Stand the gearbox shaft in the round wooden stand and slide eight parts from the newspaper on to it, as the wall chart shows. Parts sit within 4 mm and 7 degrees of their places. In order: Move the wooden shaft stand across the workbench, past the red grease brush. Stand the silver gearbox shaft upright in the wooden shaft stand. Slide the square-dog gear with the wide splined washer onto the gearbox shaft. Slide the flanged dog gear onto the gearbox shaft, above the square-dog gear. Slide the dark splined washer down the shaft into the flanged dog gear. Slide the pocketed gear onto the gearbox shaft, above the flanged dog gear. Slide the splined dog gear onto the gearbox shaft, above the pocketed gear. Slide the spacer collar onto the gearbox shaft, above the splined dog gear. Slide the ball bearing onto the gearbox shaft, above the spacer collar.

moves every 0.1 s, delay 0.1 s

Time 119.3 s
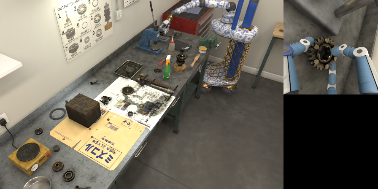C541 R555800871442569457421464549051t500452647i508505637m466525647e667725895

Rt500501500i498498498m501500500
Rt500499500i497498497m499500500
Rt500499500i499499498m499500500
Rt500498500i501501500m499500500
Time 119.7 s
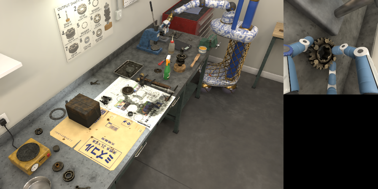C541 R555800871442569457421464549054t500450647i509505637m464527648e667725895

Rt500497500i503502501m498501500
Rt500491500i517510506m492502499
Rt500493500i526515508m492500499
Rt500498500i528516507m494499499
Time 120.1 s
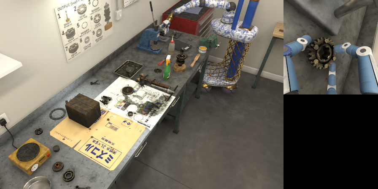C541 R555800871442569457421464549069t500443647i519511641m459528647e667725895

Rt500503500i520511504
Rt500504500i511507502m499499500
Rt500504500i505503500
R500501500t500504500
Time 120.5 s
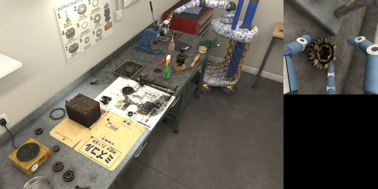C541 R555800871442569457421464549088t500446647i543525647m455526647e667725895

R499503499t500501500i499500500
R499503499t500505500i494497500m505497500
Rt500510500i490494500m510494500
R500500500t500512500i496497500m510494500
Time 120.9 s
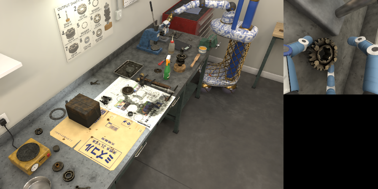C541 R555801870442570457420464549082t500450647i540524647m458525647e666726895

Rt500499500i496497500m499500500
Rt500505499i493496499m508494499
Rt500516496i480489494m521485494
Rt500527493i471483488m533479488
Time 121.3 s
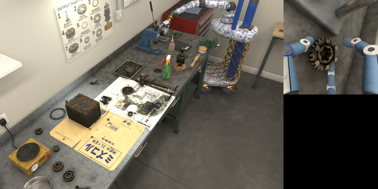C541 R555801870442569457420464549068t500453647i528516645m461525647e666726895

Rt500528492i475486488m533477486
Rt500531491i484491492m532473485
Rt500526494i499499501m521471490
Rt500521496i509505507m511472494
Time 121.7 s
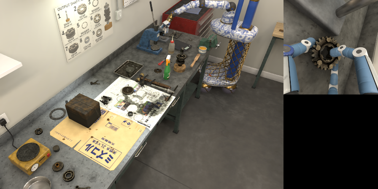C541 R555802870442569457420464549045t500455646i505503634m471530645e666727895

Rt500516497i514508508m505474496
Rt500512499i515509507m502480498
R501495501t500511499i512507504m504484498
R503491502t500513498i504502501m512483496
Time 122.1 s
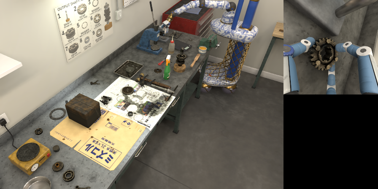C541 R555801870442569457421464549063t500453647i521512644m460524647e666726895

R505486504t500519496i494496497m520480493e503482499
R509482505t500527493i484491492m530477488
R511479507t500528493i485491492m532476487
R512479508t500526493i492495496m530476488
